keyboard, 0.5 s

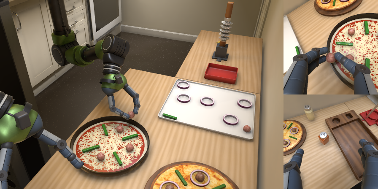R -181 412 308, 44 74 -51, -68 -10 -73, 126, tips 0 -75 146, 12 74 147, -12 74 147. L -36 567 707, 50 72 -48, -83 25 -49, 16, tips 0 17 145, 12 -14 146, -12 -16 147. Base. Camera 1439, 0 57 82, 100 0 0

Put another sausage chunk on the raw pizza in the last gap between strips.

L> a94 f9 s51 x15
